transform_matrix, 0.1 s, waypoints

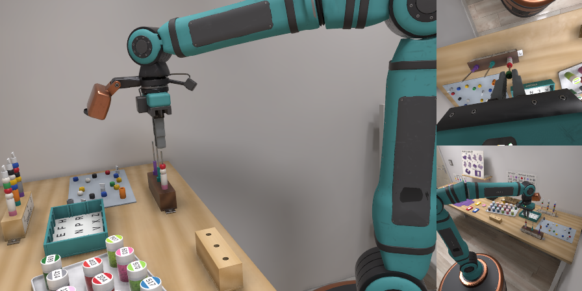R 373 -425 165, 0 0 -100, 32 95 -1, 13. Base. Camera 796 363 379, -58 -77 -25, -79 62 -6
matrix: -0.947 0.321 -0.004 0.373 0.321 0.947 -0.005 -0.425 0.002 -0.006 -1.000 0.165; gripper: 0.013
base: 0.000 0.000 0.000

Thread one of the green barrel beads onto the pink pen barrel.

matrix: -0.947 0.322 0.004 0.373 0.322 0.947 0.000 -0.425 -0.004 0.001 -1.000 0.164; gripper: 0.000
base: 0.000 -0.001 0.000
